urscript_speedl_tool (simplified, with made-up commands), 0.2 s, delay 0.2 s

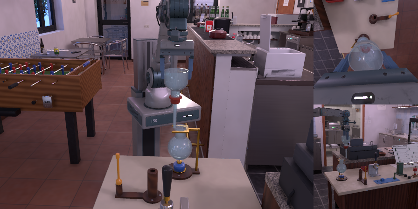R 70 227 930, 0 100 -1, -100 0 6, 83. Base. Camera 1449, 0 34 94, 100 -1 0

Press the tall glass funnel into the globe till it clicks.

speedl(in_tool([-0.043, -0.027, 0.017, 0.00, 0.00, 0.00]), a=5)
rq_move(86)
set_base([0.000, 0.000, 0.00])
